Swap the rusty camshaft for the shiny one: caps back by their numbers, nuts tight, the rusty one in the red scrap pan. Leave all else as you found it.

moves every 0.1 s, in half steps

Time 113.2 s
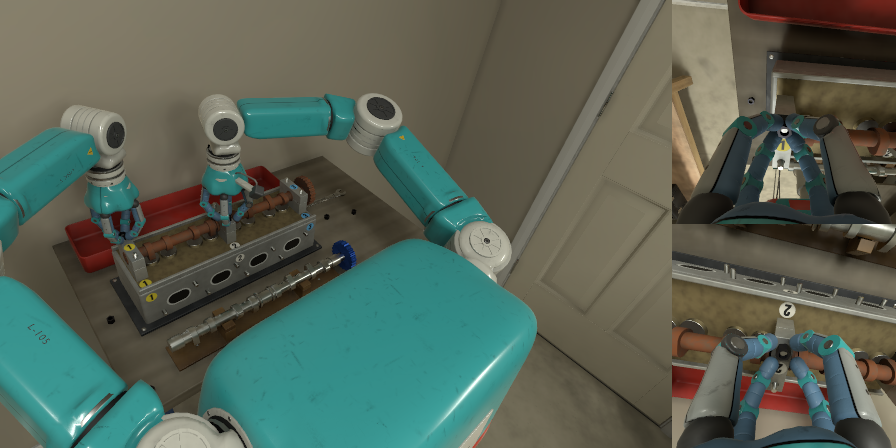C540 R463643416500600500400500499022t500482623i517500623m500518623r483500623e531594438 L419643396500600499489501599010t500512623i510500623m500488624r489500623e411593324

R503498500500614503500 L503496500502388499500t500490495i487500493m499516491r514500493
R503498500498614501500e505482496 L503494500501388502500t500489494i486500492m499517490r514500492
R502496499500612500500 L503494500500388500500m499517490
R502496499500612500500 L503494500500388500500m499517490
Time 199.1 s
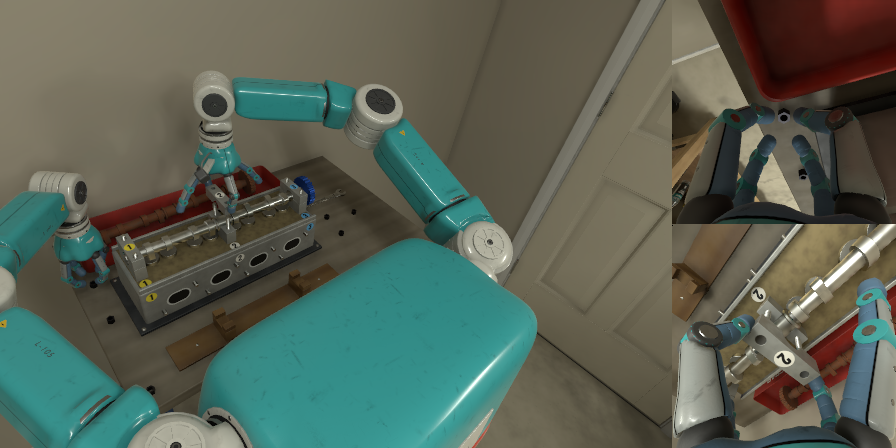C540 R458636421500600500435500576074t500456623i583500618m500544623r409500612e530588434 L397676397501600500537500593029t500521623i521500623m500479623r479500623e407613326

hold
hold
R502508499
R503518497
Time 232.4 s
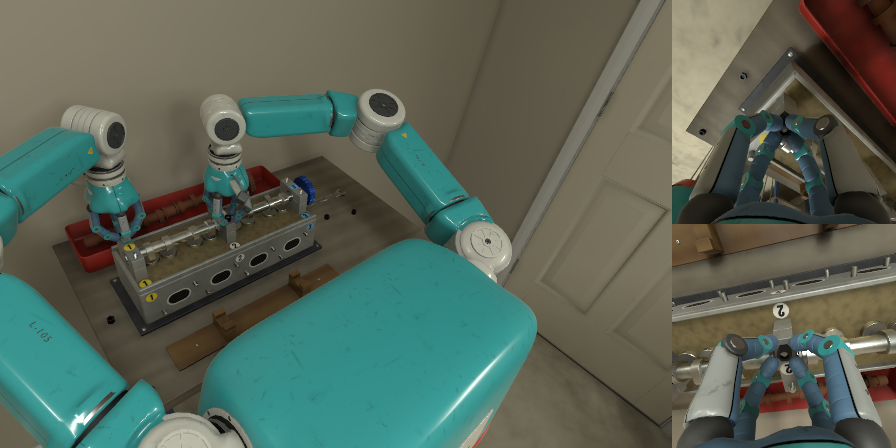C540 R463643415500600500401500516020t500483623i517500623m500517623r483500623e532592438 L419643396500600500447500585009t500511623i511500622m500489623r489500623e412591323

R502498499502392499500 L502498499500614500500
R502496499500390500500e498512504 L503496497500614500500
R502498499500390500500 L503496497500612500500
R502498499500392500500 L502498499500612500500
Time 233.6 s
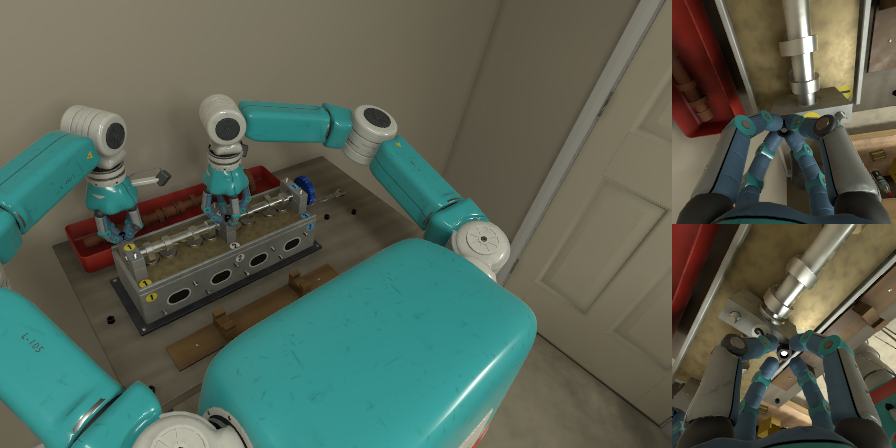C540 R463643416500600499564500423021t500483623i517500623m500517623r483500623e530601440 L419643396500600500593500463009t500511623i511500622m500489623r489500622e409600324

R503496497502392499500 L503498497498614501500
R502494499500392500500 L503496497498614501500
R502498499500390500500 L502498499500612500500
R502498499500414500500e501506502 L502498499500588500500
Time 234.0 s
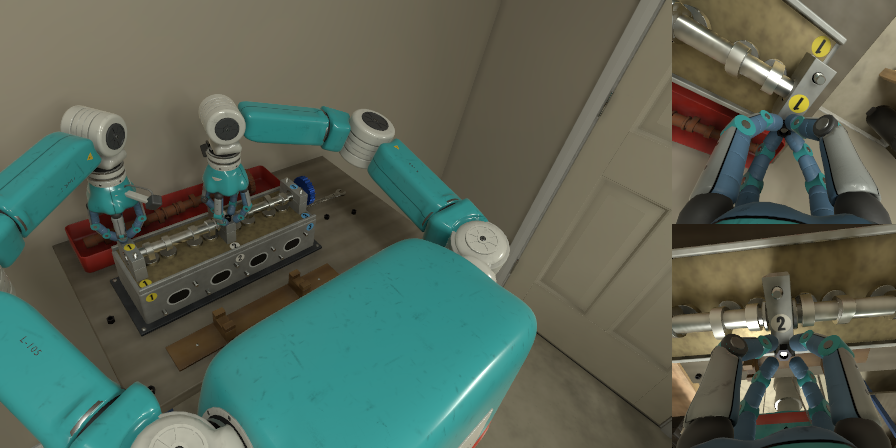C540 R463643416500600500600500493021t500483623i517500623m500517623r483500623e530604440 L419643396500600500535500406009t500511623i511500622m500489623r489500622e409602325

R502498496500458500500 L503496497498544501500
R502496499
hold
hold
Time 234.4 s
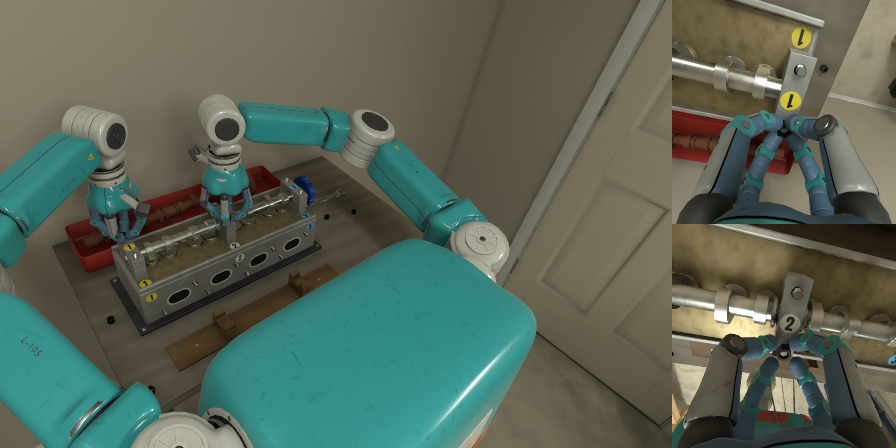C540 R463643416500600500599500511021t500483623i517500623m500517623r483500623e530603440 L419643396500600500516500401009t500511623i511500622m500489623r489500622e409602325

R503496497501502502500t500504500i496500500m500495500r504500500 L503496497500498500500t500494498i493500497m500508496r507500497
R502496499501504502500 L503496497500496500500t500501500i499500500m500501500r501500500
R502498499500506500500t500504500m500495500 L503496497500494500500t500502500i502500500m500499500r499500500
R502498499500510500500t500504500i496500500m500495500r504500500 L502498499500490500500t500503500i503500500m500498500r498500500
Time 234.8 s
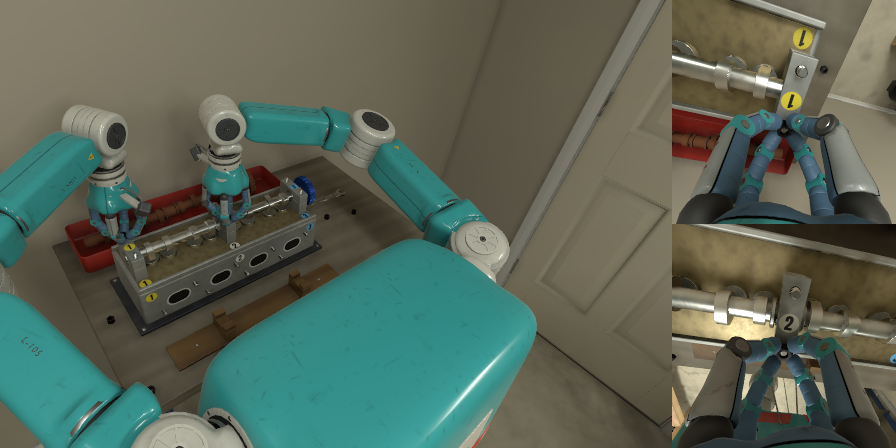C540 R463643416500600500600500508012t500487623i514500623m500513623r486500623e530603440 L419643396500600500519500402013t500513624i512500623m500487624r487500623e409602325

R502498499500524500500t500504500i496500500m500495500r504500500 L502498499502474499500t500504499i504500499m500497499r497500499
R502496499500544500500t500499500i499500500m500498500r501500500 L502498499502454499500i504500500m500496500r497500500e500492497
R502498499500574500500t500503498i494500497m500493496r506500497 L500496497500426500500i502500500m500497500r497500499
R502498499500598500500t500508495i489500493m500488492r511500493 L500496497500400500500m500497500
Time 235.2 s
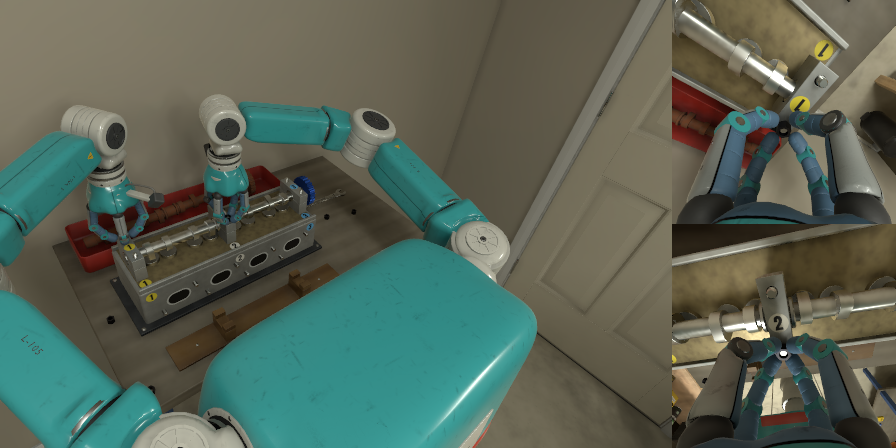C540 R463643416500600500594500466010t500487623i512500623m500511623r488500623e530603440 L419643396500600500558500419019t500516623i516500622m500484624r484500623e409601325

R502498499501610502500t500511494i486500491m500485490r514500491e504486499 L502498499500390500500r499500500
R502496499501612502500i487500493m500486492 L502498499500388500500t500501501i501500501m500499500
R502496499501612502500t500509495r513500493 L503496500501388502500
R502496499500614500500 L502496499501388502500
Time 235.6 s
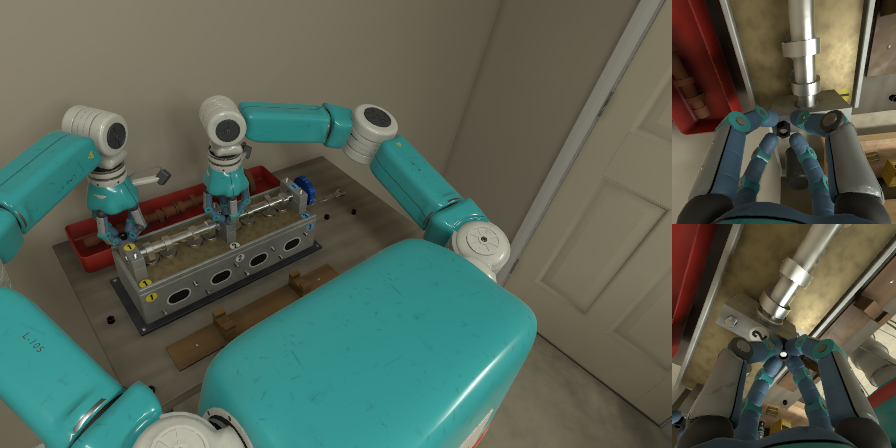C540 R463644416500600500539500408009t500488622i511500622m500511623r489500622e531600440 L419643396500600500599500488022t500517623i517500623m500482623r483500623e409599325

R502496499500614500500e503486497 L500496497502386499500
R502496499500612500500 L502496499502386499500
R502496499501612502500 L502496499500388500500e506480498
R502496499501612502500e505482496 L502498499500388500500
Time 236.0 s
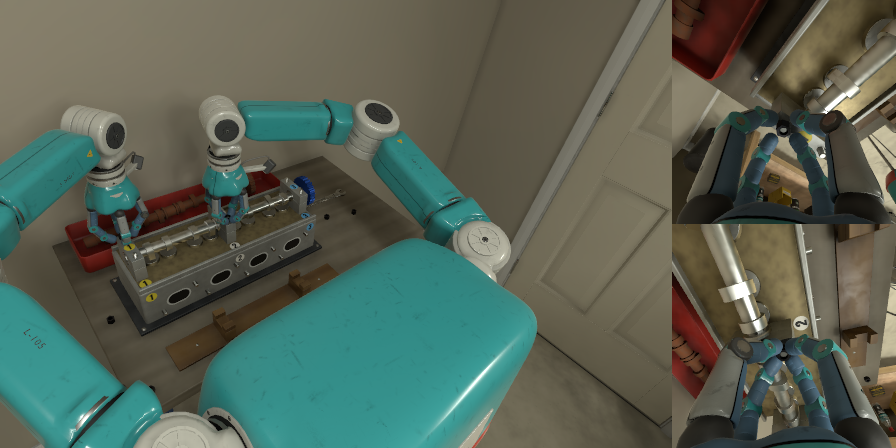C540 R463644416500600500458500409009t500489622i511500622m500511623r488500622e531598439 L419643396500600500575500566022t500517624i517500623m500482623r483500623e410596324

R502496499500612500500 L502496499501388502500
R502496499498614501500 L502496499501388502500
R502496499500614503500 L502496499500388500500
R503496497500612500500e503482495 L502496499502386499500
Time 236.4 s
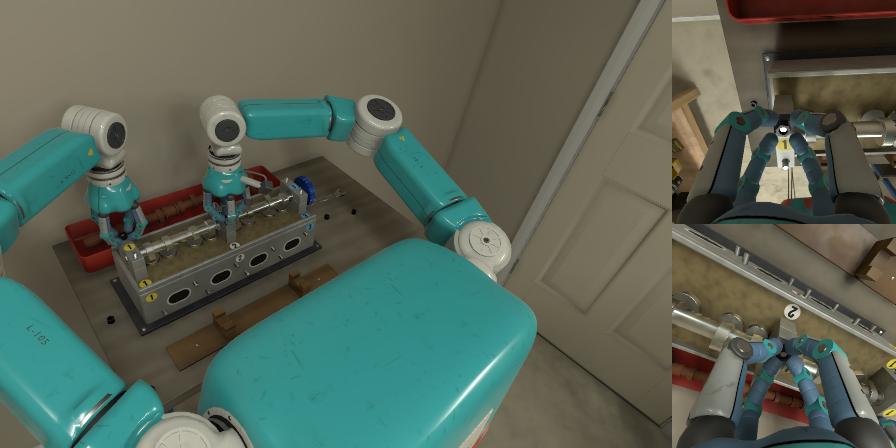C540 R463644416500600500404500471009t500489622i511500622m500511623r488500622e532595439 L419643396500600500502500600022t500517624i517500623m500482623r483500623e411594324

R503496497500612500500 L500498497500386500500
R503496497500612500500 L503498497500388500500
R503496497500612500500e502482493 L503496500501388502500
R503496497500612500500 L502496499501388502500
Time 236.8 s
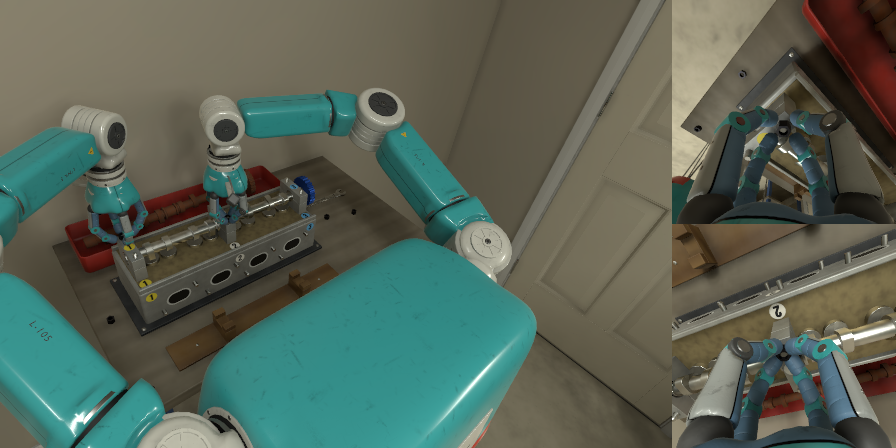C540 R463644416500600500414500551009t500489622i511500622m500511623r488500622e532591437 L419643396500600500427500568022t500517624i517500623m500482623r483500623e412591323

R503496497500614500500 L502496496500388500500
R503496497500614500500e502478490 L502496499502388499500
R502496496500612500500 L502496499502386499500
R502496496501612502500 L503496497500386500500e511478501
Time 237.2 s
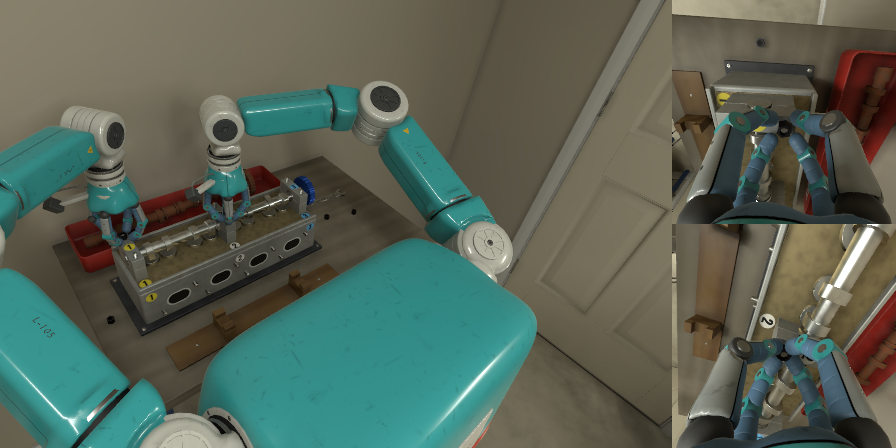C540 R463644416500600500480500598009t500489622i511500622m500511623r489500622e533587435 L419643396500600500400500491022t500517624i517500623m500482623r483500623e413588323

R502496496501612502500 L502496499500388500500
R502496496500612500500e502478487 L502496499500388500500
R502496496500612500500 L500498497500388500500
R502496496500606500500 L503496497501396502500
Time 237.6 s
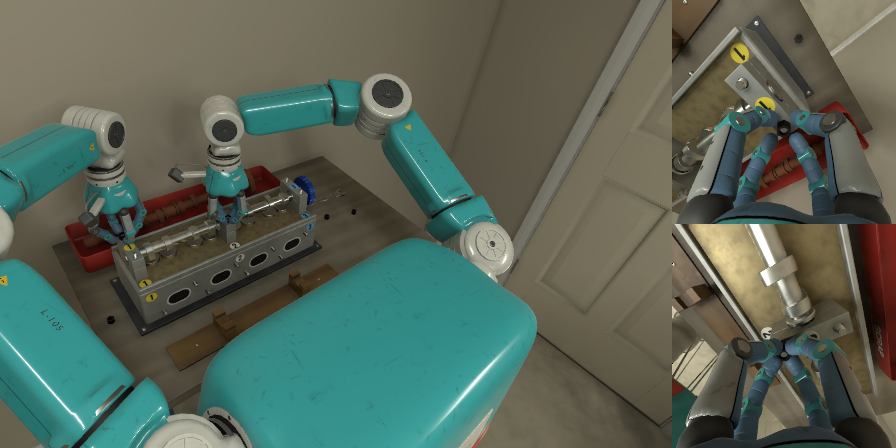C540 R463644416500600500559500581009t500489622i511500622m500511623r489500622e533582433 L419643396500600500439500421022t500517624i517500623m500482623r483500623e415584323

R502496496500566500500 L503496497501434502500
R502496496500524500500 L502496499500474500500
hold
hold
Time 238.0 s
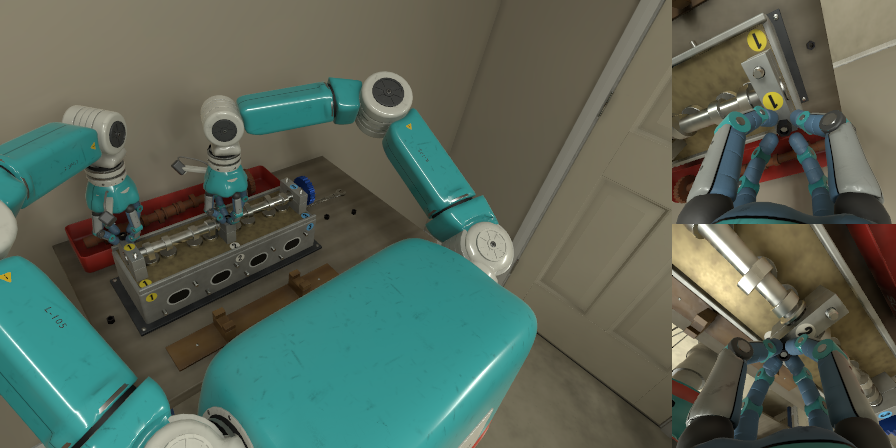C540 R463644416500600500574500567009t500489622i511500622m500511623r489500622e533581432 L419643396500600500456500410022t500517624i517500623m500482623r483500623e416582323

R502494496500496500500t500507497i491499495m500489494r509499496 L503498497500504500500t500495500i495500500m500505500r504500501
Rt500502499i497500499m500496498r503500499 L502498499500506500500t500494500m500506500
R502494496500494500500t500499500i501500500m500501500r499500500 L502498499500506500500t500494500i494500500r505500500
R502494496501490502500t500498500i502500500m500502500r498500500 L502496499500508500500t500494499i494500499m500506499r507500499
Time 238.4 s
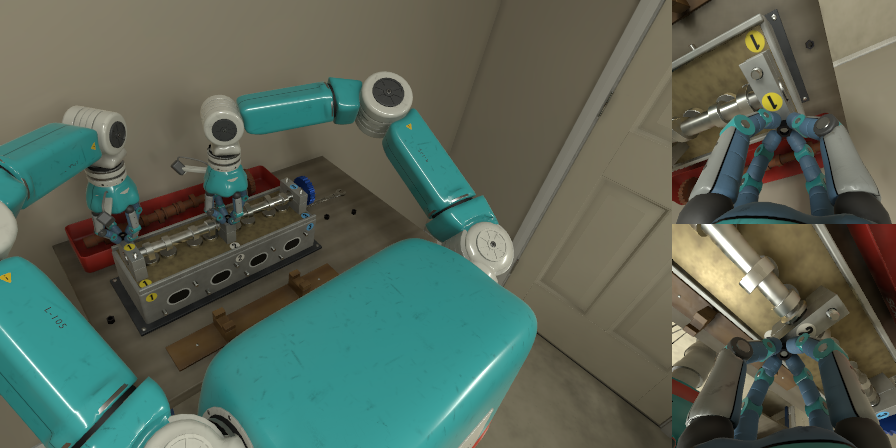C540 R463643416500600500572500569012t500487623i513500623m500512623r488500623e533581432 L419643396500600499453500412012t500513624i513500624m500487624r487500624e416583324

R502496496500474500500t500497500i503500500m500503500r497500500e502500499 L502496499500524500500t500499499i499500499m500506499r507500499
R500496497500456500500i502500499 L502498499500546500500m500504500r501500499
R500496500500428500500 L500498497500574500500t500494497i492500496m500506497r507500496
R502498499500404500500 L502498499500598500500t500489495i485500493m500511493r512500493
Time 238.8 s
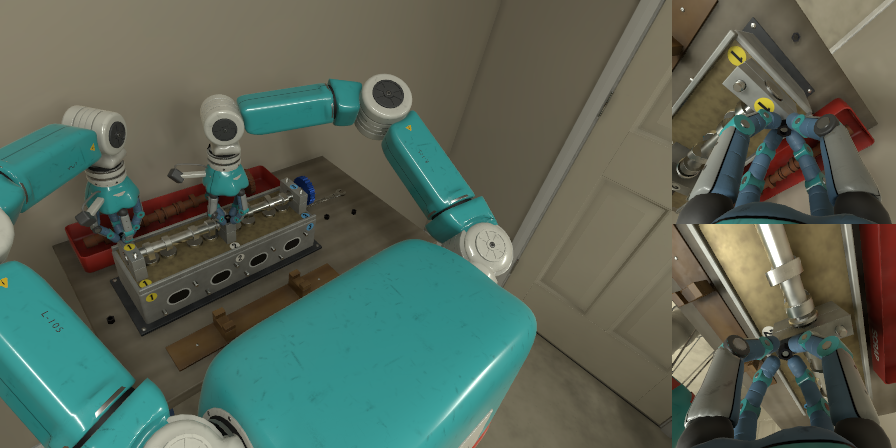C540 R463643416500600500538500593017t500485623i515500622m500515623r485500623e533582433 L419643396500600500421500439009t500512623i512500623m500489624r488500624e415585324

R503498500500392500500m500501500e499520514 L500498497500610500500t500488495i484500492m500513492r514500492
R502498499500390500500t500499500i501500501m500502500r499500500 L500496497500612500500
R500498500500390500500 L502496499500612500500
R502498499499390498500t500499500r499500500e497520508 L502498499500612500500m500514492r514500493
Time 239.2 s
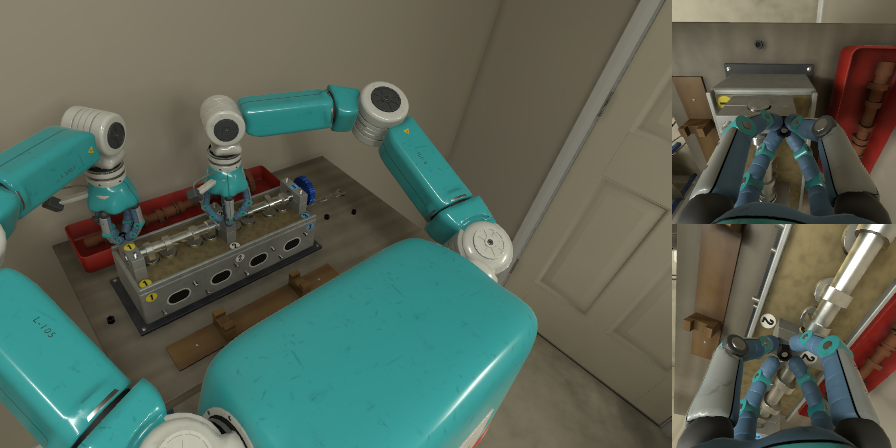C540 R463643416500600500458500591019t500484623i516500623m500516623r485500623e533587436 L419643396500600500402500517008t500511624i511500623m500489623r489500623e413588323

R502496499500390500500t500499500i501500500m500501500r498500500 L502496499500612500500t500490494r514500492
R502498499500388500500 L502496499500614500500
R502498499502388499500e497518505 L502498499500612500500t500489494i485500492m500515491r515500492
R502498499502390499500 L502496499500612500500e497508500
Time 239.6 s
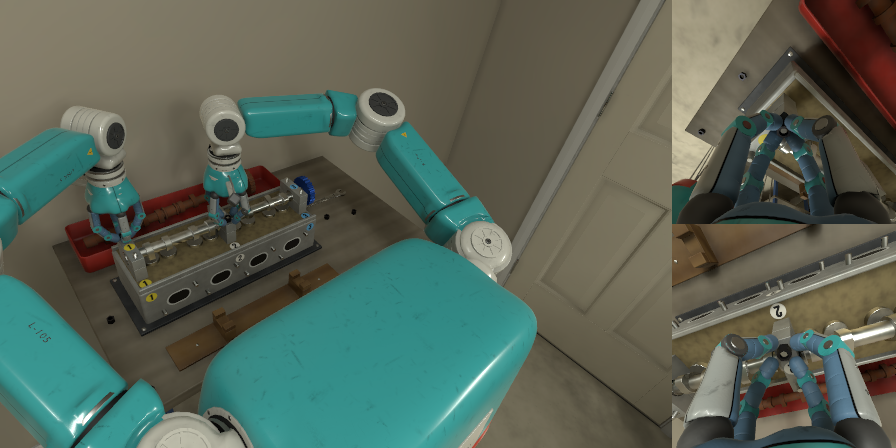C540 R463643416500600500405500531020t500483623i517500623m500517623r483500623e532591437 L419643396501600500447500585008t500511623i511500623m500489623r489500623e411592324

R502496499500390500500 L502496499500612500500i484500492
R502496499500390500500 L502498499501614502500
R502498499500390500500e498512504 L502498499501614502500
R502498499500390500500 L502498499498612501500
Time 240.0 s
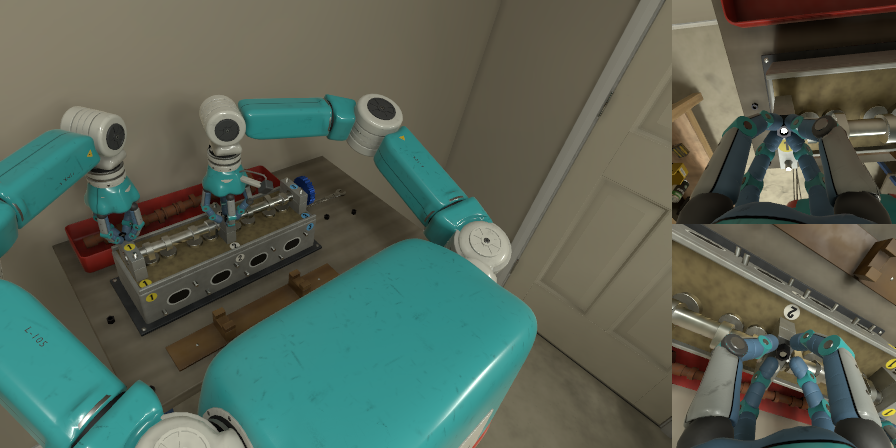C540 R463643415500600500412500452020t500483623i517500623m500517623r483500623e532595438 L419643396500600500527500596008t500511623i511500623m500489623r489500623e410594324

R503496500500390500500 L502498499498612501500
R502498499502390499500 L502498499499612498500
R500498497502390499500e496512501 L502498499499612498500
R502496499500390500500 L502498499500614500500
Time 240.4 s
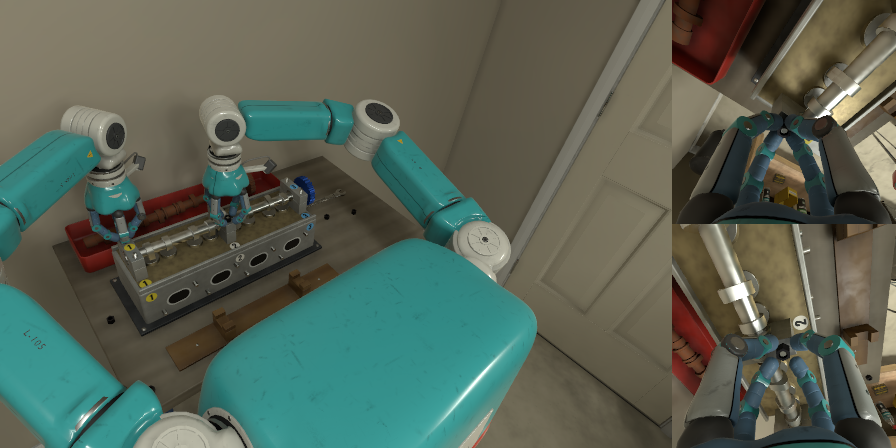C540 R463643415500600500475500403020t500483623i517500623m500517623r483500623e531598439 L419643396500600500589500545008t500511623i511500623m500489623r488500623e410597324

R502496499500390500500 L502498499500614500500
R502498499500388500500e496510501 L502498499498612501500
R500498500500388500500 L502498499498612501500
R502496499500390500500 L502498499500614500500
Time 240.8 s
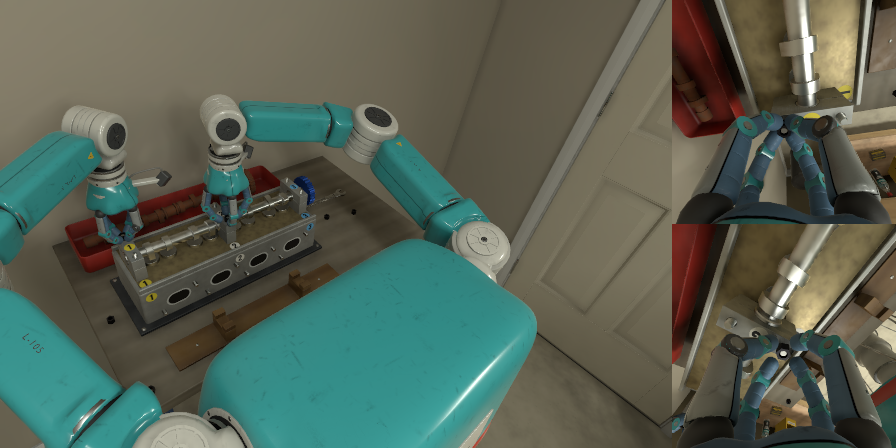C540 R463643416500600500554500416020t500483623i517500623m500517623r483500623e531600440 L419643396500600500593500463008t500511623i511500623m500489623r488500623e409600325

R502498499502390499500 L502498499500612500500m500516490r516500491e499502498
R502498499502390499500 L502498499500612500500
R502496499500390500500e498508501 L502498499498614501500
R502498499500396500500 L502498499498606501500
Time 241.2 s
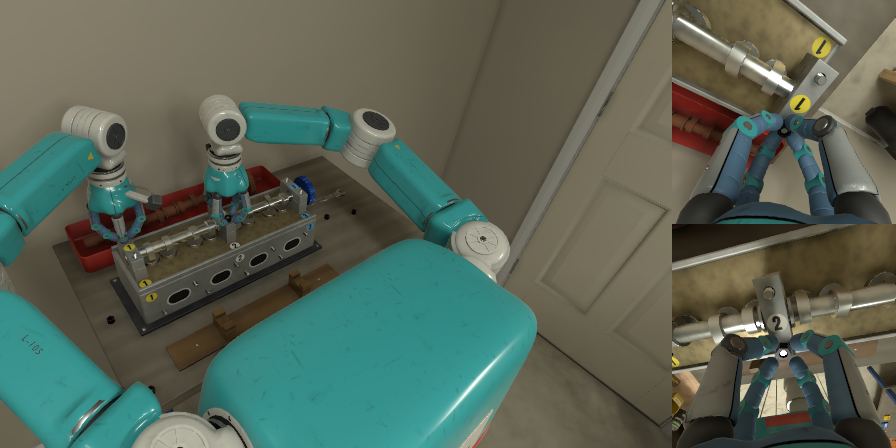C540 R463643416500600500598500481020t500483623i517500623m500517623r483500623e530603440 L419643396500600500536500407008t500511623i511500623m500489623r488500623e409601325

R502498499500434500500 L502498499500566500500
L502498499500524500500
hold
R502496499500500500500
hold
Rt500503500i496500500m500495500r503500500 Lt500492496i489500494m500512494r512500494
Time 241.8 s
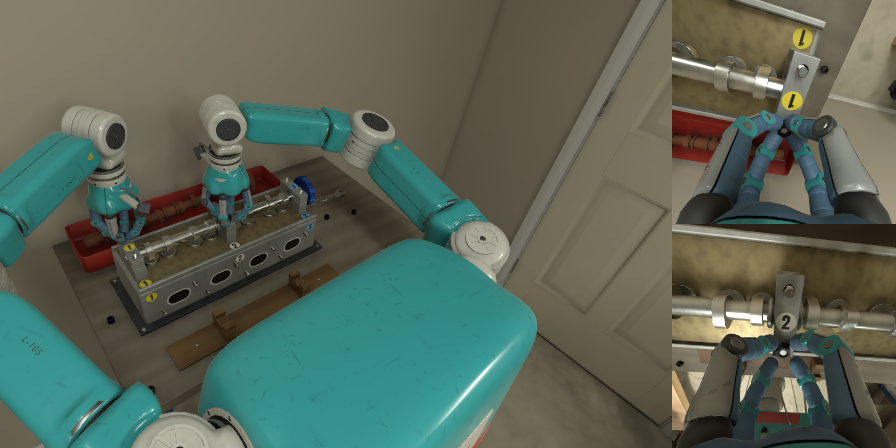C540 R463643416500600500600500501020t500483623i517500623m500517623r483500623e530604440 L419643396500600500517500401008t500511623i511500623m500489623r488500623e409602325

R500498497500502500500t500504500i495500500r504500500 Lt500497499i496500498m500504498r504500498
R499498498500504500500t500504500m500494500r504500500 L502496499500496500500t500501500i501500500m500499500r499500500
R500498500500506500500t500504500i495500500m500494499r504500500 L502496499500494500500t500502500i502500500m500498500r498500500
R502498499500508500500t500504501i500500499m500494500r504500501 L502496499501492502500t500503500i503500500m500497500r497500500
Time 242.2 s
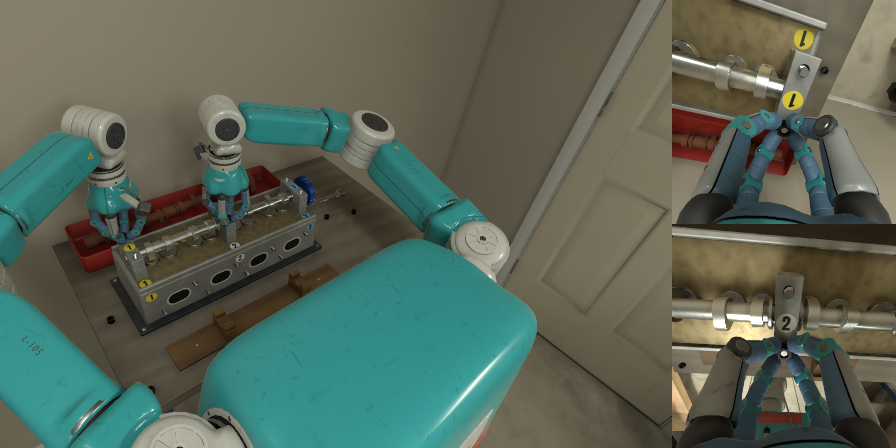C540 R463643416500600500600500498012t500487623i513500624m500512624r486500623e530604440 L419643396500600500519499402012t500512624i513500624m500487624r487500624e409602325

R502498499500522500500t500503500m500499499r505500500 L502496499501476502500t500504500i504500500m500496500r496500500
R502500499500540500500t500508495i486500493m500486492r512500493e503494500 L500496497500454500500t500505499i505500499m500496499r495500499
R502500499501570502500t500516489i474500484m500475482r523500484 L502498499500426500500r497500499
R502498499501594502500t500516489m500474482r523500483 L502498499502402499500t500502500i502500500m500498500r499500500
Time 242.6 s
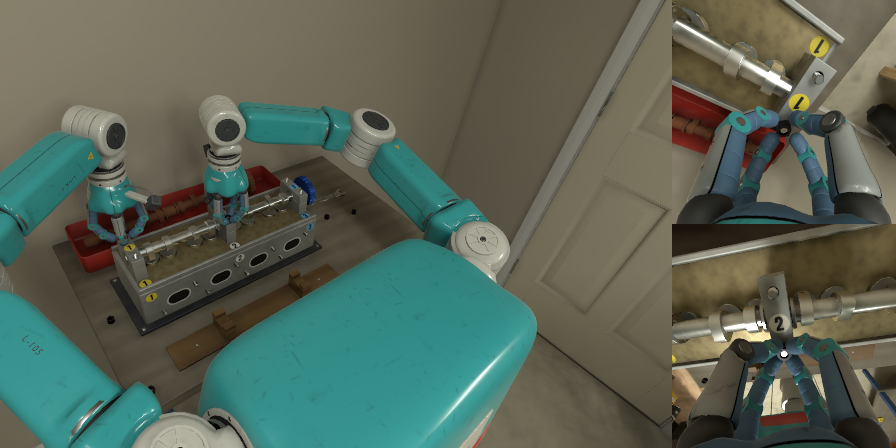C540 R463644416500600500595500468008t500489623i512500622m500510623r489500623e530603440 L419643396500600500550500414020t500517623i517500623m500484623r482500623e409601325

R502498499500604500500m500476483r522500485 L502496499502390499500
R502498499500606500500i477500486m500476484e504486499 L500496497500388500500
R502496499500606500500 L502496499501388502500
R502496499500608500500 L502496499501386502500
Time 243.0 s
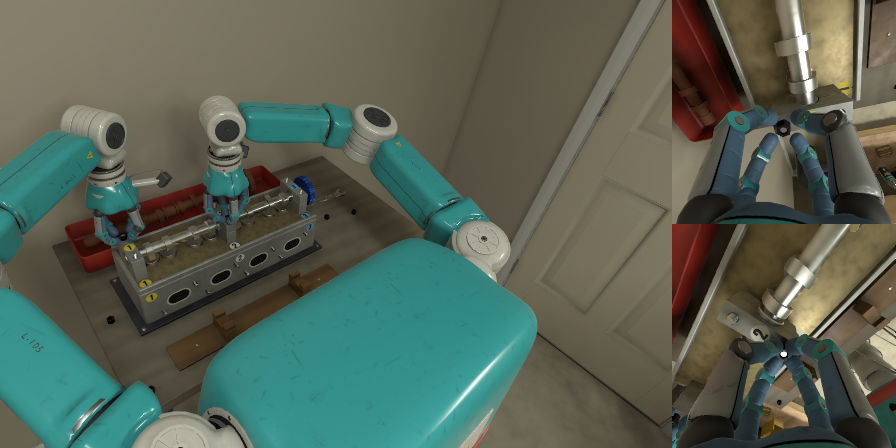C540 R463644415500600500545500411007t500489622i511500622m500510623r489500622e530600440 L419643396500600500598500478022t500518624i518500623m500483623r482500624e409599324

R502498499500608500500 L502498499500386500500
R502498499501606502500e503486497 L500498500502388499500
R502496499501606502500 L503496500502388499500e504484499
R502496499500608500500 L502496499500388500500
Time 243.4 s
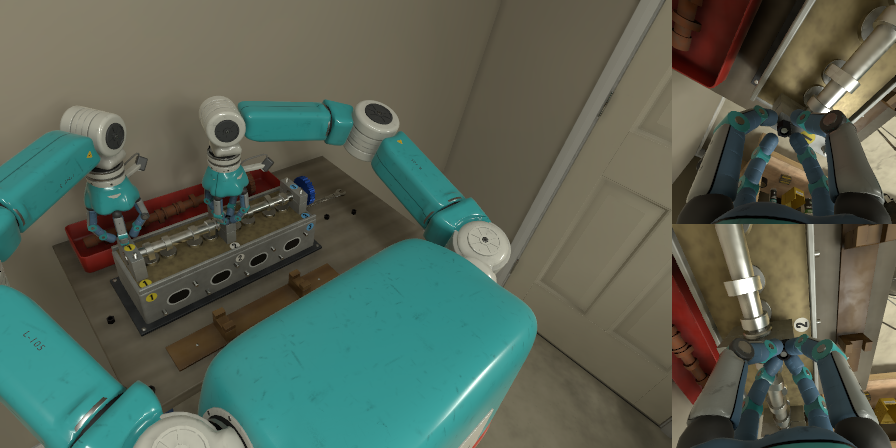C540 R463644416500600500468500405007t500489622i511500622m500510623r489500622e531598439 L419643396500600500581500558022t500518624i518500623m500483623r483500623e410597324

R502498499498608501500 L502496499500388500500
R502498499501606502500 L502498499501388502500
R503496497500606500500e503480495 L502496499501386502500
R503498497500606500500 L502498499500386500500
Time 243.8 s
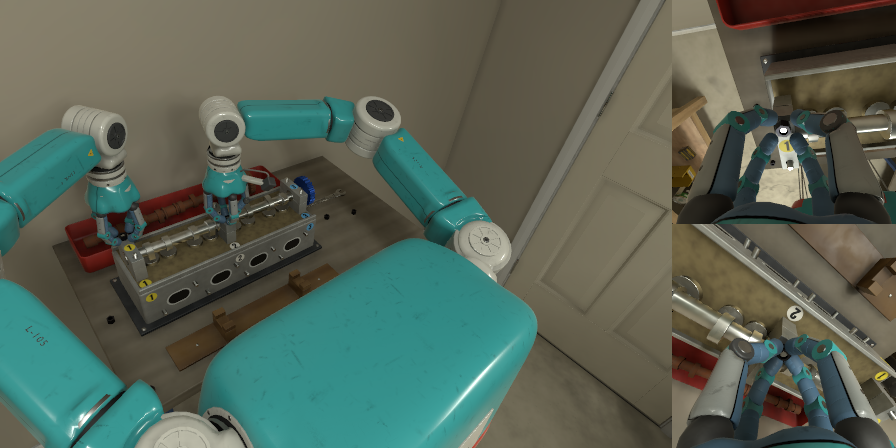C540 R463644416500600500410500457007t500489622i511500622m500510623r489500622e531595438 L419643396500600500512500599022t500518624i518500623m500483623r483500623e411594324

R503498497500608500500t500517489i477500484m500475483r523500483 L502496499502388499500
R503496497500608500500t500519487i474500481m500472479r526500480 L503496497500388500500
R502496496500606500500t500521485i471500478m500470476r529500477e503484495 L502496496500388500500e509480498
R502496496501606502500t500521484i470500477m500468474r530500476 L502496499501388502500
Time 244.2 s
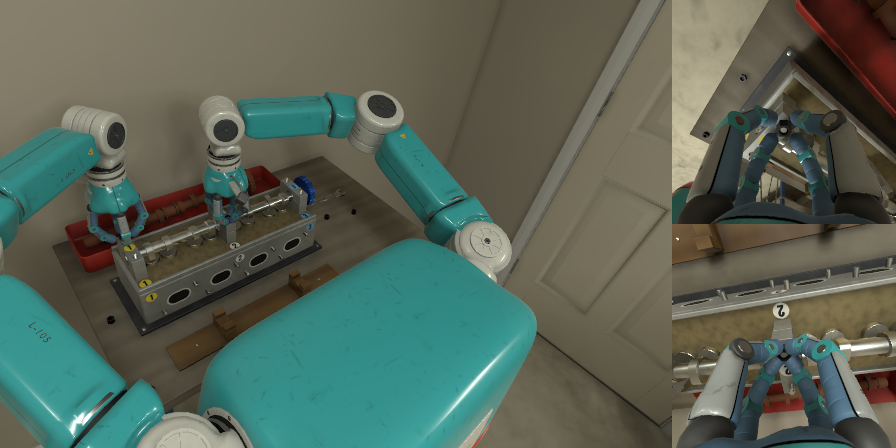C540 R463644416501600500406501534007t500490622i511500622m500510623r489500622e532592437 L419643396500600500434500575022t500518624i518500623m500483623r483500623e412591324

R502496496501606502500 L502496499501386502500
R500496497500604500500e502484493 L502496499502388499500
R500496497500596500500 L500498497502388499500
R502496496500584500500 L500496497500388500500
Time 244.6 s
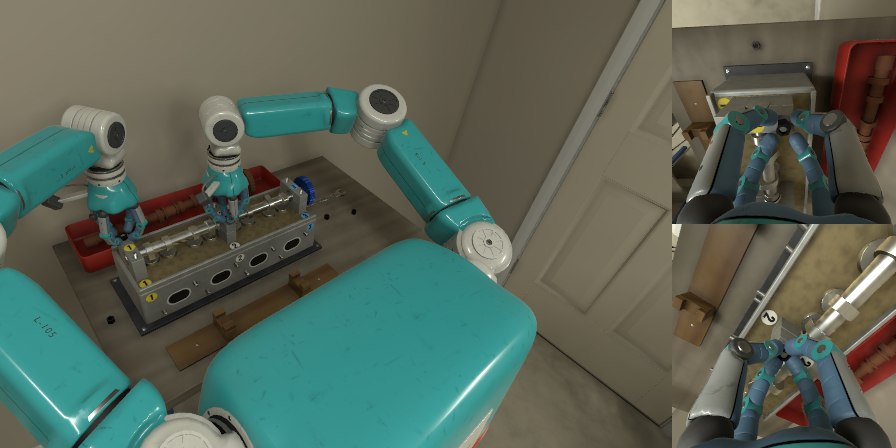C540 R463644416501600500455500589007t500490622i510500622m500510623r489500622e532589436 L419643396500600500400500502022t500518624i518500623m500483623r483500623e413588323

R502496496500568500500e503486495 L502498499500388500500
R502496496500554500500 L502496499500394500500
R502496496501546502500 L503496497500432500500
R502496496500544500500
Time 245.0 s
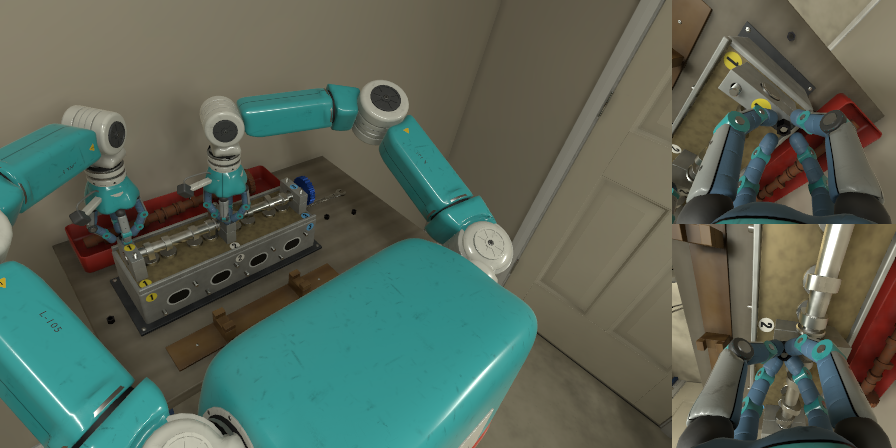C540 R463644416500600500497500600007t500490622i510500622m500510623r489500622e533586435 L419643396500600500423500437022t500518624i518500623m500483623r483500623e415585323

R502496496498546501500
R502496496500546500500
R502496496500546500500e501488492
R502496496500546500500
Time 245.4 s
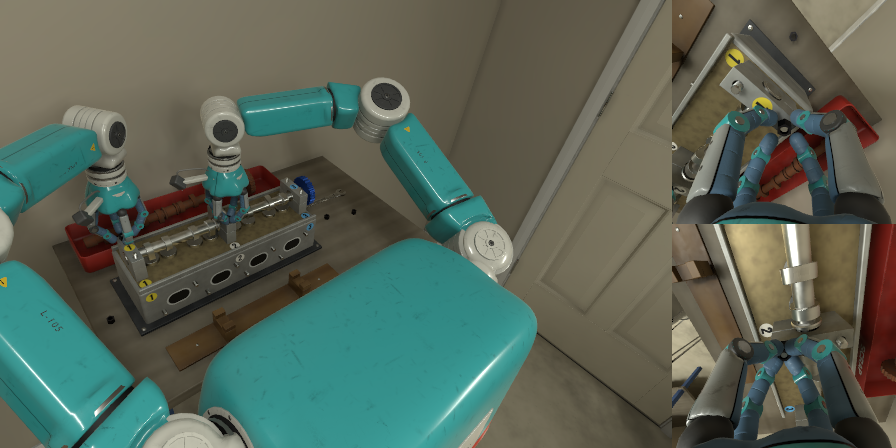C540 R463644416500600500531500595007t500490622i510500622m500510623r490500622e533584434 L419643396500600499423500436022t500518624i518500623m500483623r483500623e415585324

R502496496500546500500
R502496496500542500500
R502496496498532501500
R502496496498522501500
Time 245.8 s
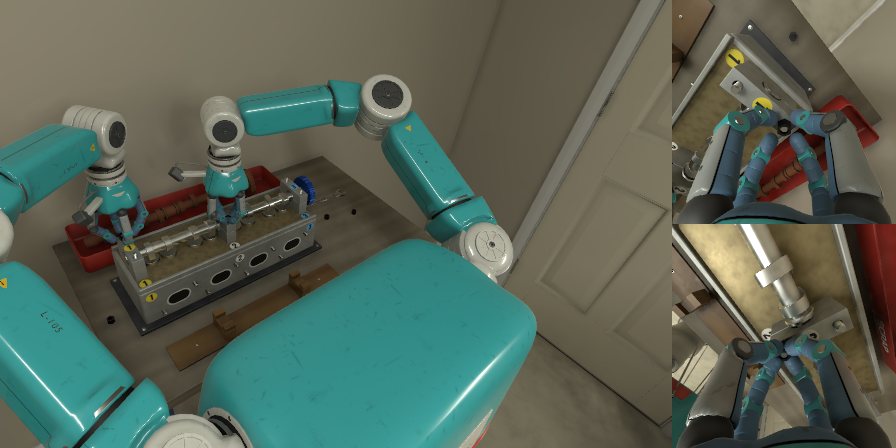C540 R463644416500600500557500582007t500490622i510500622m500510623r490500622e533583433 L419643396500600500423500436022t500518624i518500623m500483623r483500623e415585324

R500496497500516500500
R502496499500500500500
hold
hold
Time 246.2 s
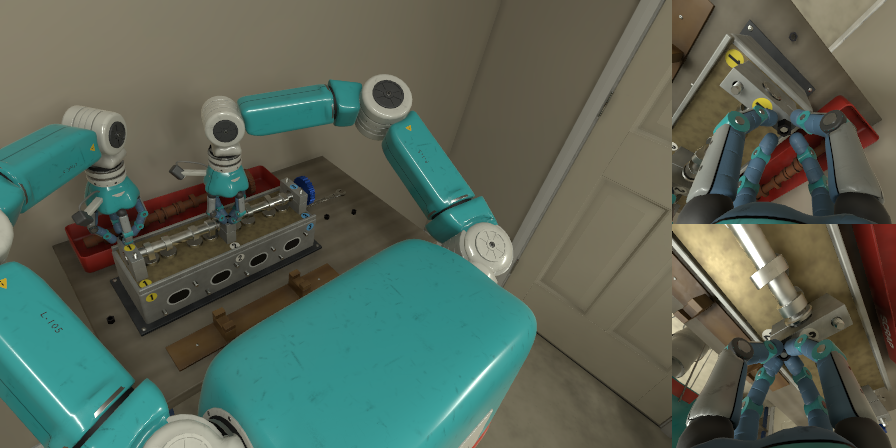C540 R463644416500600500560500580007t500490622i510500622m500510623r490500622e533583433 L419643396500600500423500436022t500518624i518500623m500483623r483500623e415585324

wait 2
Rt500520486i472500479m501470476r528500478 Lt500498500i499500500m500501500r502500500
Rt500510494i485500491m500484490r515500491 L502498499500502500500t500494500i494500500m500505500r506500500
R502494499t500499500i499500500m500499500r501500500 L502498499501504502500
Rt500498500i501500500m500501500r499500500 L502498499501506502500t500494500i494500500m500506500r506500500
